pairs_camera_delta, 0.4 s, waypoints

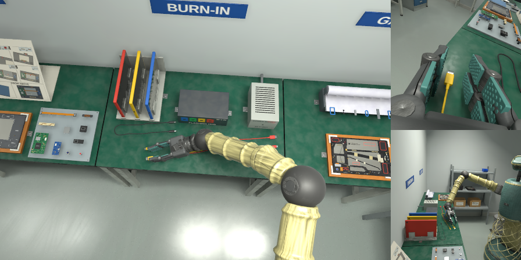R -172 101 1291, -92 27 29, -17 -93 33, 34. Base. Camera 1306, 0 -34 -94

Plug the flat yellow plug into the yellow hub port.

position x=-11 y=+8 z=+16 rotation rx=-0.1 ry=+0.3 rz=+0.8 grip=-9 | base forward=+0 left=+0 turn_left=+0.0
